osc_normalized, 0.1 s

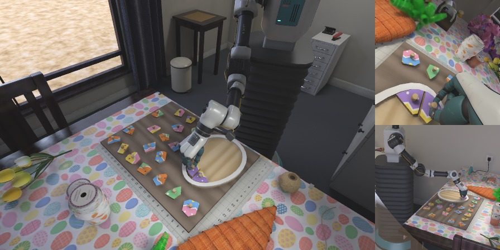R 631 -229 60, 2 1 -100, 84 -54 1, 1, tips 15 36 125, 16 59 126, 6 44 70, -10 41 62, -22 39 56. Base. Camera 1112 -89 723, -70 -24 -67, -32 95 0

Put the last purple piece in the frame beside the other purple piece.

[0.003, -0.002, -0.012, 0.000, 0.000, 0.000, 1.00, 0.000, 0.000, 0.000, 0.000, 0.000, 0.000, 0.000, 0.000, 0.000, 0.000, 0.000, 0.000, 0.000, 0.000, 0.000, 0.000, 0.000, 0.000]
